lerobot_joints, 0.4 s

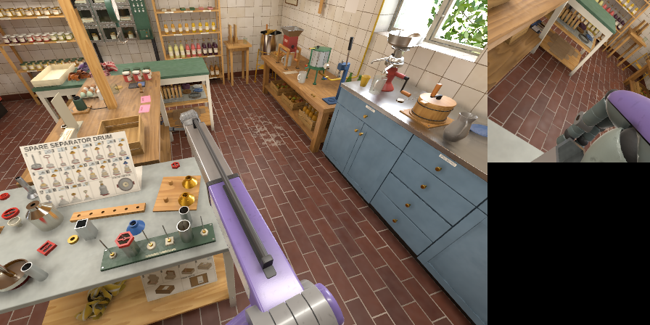R joints 11 91 292 -10 -56 17, 916 -180 162, 0 0 -100, 91 -42 0, 30, tips 15 22 122, 23 67 123, 7 67 123, -8 28 64, -17 31 56. Torso joints 686. Base. Camera 26 123 833, 61 -43 -67, -57 -82 0
{"j1.pos": 11.0, "j2.pos": 91.3, "j3.pos": 292.4, "j4.pos": -10.1, "j5.pos": -55.7, "j6.pos": 16.9, "grip.pos": 33, "thumb_x.pos": 15.2, "thumb_y.pos": 21.9, "thumb_z.pos": 122.0, "index_x.pos": 23.4, "index_y.pos": 67.2, "index_z.pos": 123.3, "middle_x.pos": 6.6, "middle_y.pos": 67.3, "middle_z.pos": 123.2, "ring_x.pos": -7.8, "ring_y.pos": 28.1, "ring_z.pos": 64.2, "little_x.pos": -17.2, "little_y.pos": 31.1, "little_z.pos": 56.1, "t1.pos": 686.3, "forward.pos": 0.0, "left.pos": 0.0, "turn_left.pos": 0.0}

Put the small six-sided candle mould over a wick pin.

{"j1.pos": 11.0, "j2.pos": 91.3, "j3.pos": 292.9, "j4.pos": -10.1, "j5.pos": -55.7, "j6.pos": 16.9, "grip.pos": 17, "thumb_x.pos": 17.6, "thumb_y.pos": 47.6, "thumb_z.pos": 114.0, "index_x.pos": 21.6, "index_y.pos": 53.1, "index_z.pos": 120.1, "middle_x.pos": 6.2, "middle_y.pos": 54.3, "middle_z.pos": 118.7, "ring_x.pos": -7.9, "ring_y.pos": 28.1, "ring_z.pos": 63.2, "little_x.pos": -16.8, "little_y.pos": 31.2, "little_z.pos": 56.6, "t1.pos": 686.2, "forward.pos": -1.9, "left.pos": 3.1, "turn_left.pos": 0.0}
